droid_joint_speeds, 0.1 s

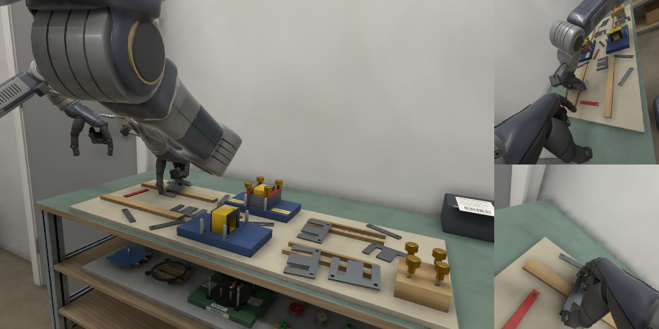R joints -13 63 -69 59 22 -77 69, 563 126 31, 0 0 -100, 100 1 0, 47, tips 15 4 124, 14 89 126, 6 44 74, -10 40 66, -21 39 60. L joints 74 51 -58 105 77 -95 -34, 428 289 136, 0 0 -100, -65 76 0, 49, tips 15 -3 124, 15 -91 125, 6 -43 74, -10 -40 66, -21 -39 60. Torso joints 560. Base. Camera -162 -511 329, 86 45 -23, 47 -88 4

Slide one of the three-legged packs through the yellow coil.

[0.00, 0.00, 0.00, 0.00, 0.00, 0.00, 0.00, 0.63, -0.005, 0.048, -0.009, 0.001, -0.054, -0.007, 0.000, 0.000, -0.021, 0.000, 0.010, -0.020, -0.006, -0.003, -0.017, 0.00, 0.00, 0.00, 0.00, 0.00, 0.00, 0.00, 0.49, 0.000, 0.000, 0.000, 0.000, 0.000, 0.000, 0.000, 0.000, 0.000, 0.000, 0.000, 0.000, 0.000, 0.000, 0.000, 0.000, 0.000, 0.000, 0.00]
